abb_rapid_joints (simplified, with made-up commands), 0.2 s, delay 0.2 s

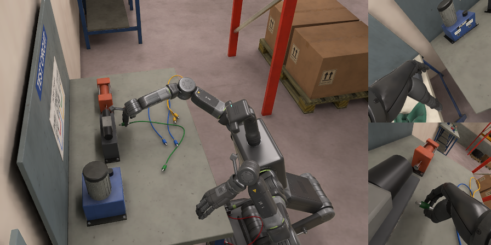R joints 135 39 -120 67 -103 96 -63, 661 -420 905, 18 0 -98, -4 -100 0, 11, tips 14 32 124, 24 59 126, 6 57 125, -10 43 56, -22 42 51. L joints 156 70 -78 106 102 -112 39, 388 352 1115, 0 0 -100, -100 0 0, 96, tips 15 12 123, 21 -106 124, 4 -106 125, -13 -107 122, -28 -104 102. Torso joints 117. Base. Camera 676 1102 2264, -16 -72 -67, -98 21 1
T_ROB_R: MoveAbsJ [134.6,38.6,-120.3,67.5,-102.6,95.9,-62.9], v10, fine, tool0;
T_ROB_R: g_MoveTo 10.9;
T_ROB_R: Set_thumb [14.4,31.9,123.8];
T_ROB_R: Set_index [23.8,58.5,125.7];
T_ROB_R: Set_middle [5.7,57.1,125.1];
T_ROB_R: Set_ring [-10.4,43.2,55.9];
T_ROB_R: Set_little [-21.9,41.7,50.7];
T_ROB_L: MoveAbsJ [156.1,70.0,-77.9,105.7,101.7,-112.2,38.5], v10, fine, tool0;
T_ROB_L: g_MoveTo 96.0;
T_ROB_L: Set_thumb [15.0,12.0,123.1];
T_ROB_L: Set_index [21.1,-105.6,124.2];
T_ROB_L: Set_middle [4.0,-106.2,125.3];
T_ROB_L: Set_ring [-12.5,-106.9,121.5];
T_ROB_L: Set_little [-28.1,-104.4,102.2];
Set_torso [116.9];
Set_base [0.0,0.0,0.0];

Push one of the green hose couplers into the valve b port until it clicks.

T_ROB_R: MoveAbsJ [133.8,37.5,-120.2,65.4,-102.8,95.2,-63.4], v50, fine, tool0;
T_ROB_R: g_MoveTo 0.0;
T_ROB_R: Set_thumb [16.5,46.6,118.9];
T_ROB_R: Set_index [22.7,49.6,122.7];
T_ROB_R: Set_middle [5.8,51.0,123.1];
T_ROB_R: Set_ring [-10.5,43.5,55.8];
T_ROB_R: Set_little [-21.3,41.3,51.0];
Set_base [0.1,0.0,0.0];
